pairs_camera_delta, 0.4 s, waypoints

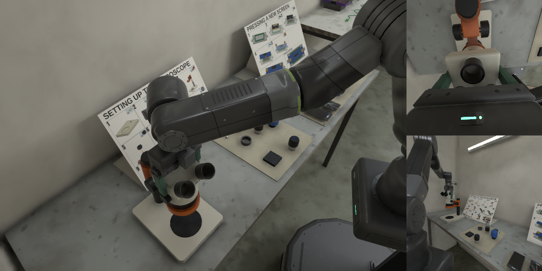R -56 96 644, 3 70 72, 68 -54 49, 96. Base. Camera 1564, -3 -70 -72

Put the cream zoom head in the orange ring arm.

position x=+0 y=+9 z=+10 grip=-10 | base forward=+0 left=+0 turn_left=+0.0
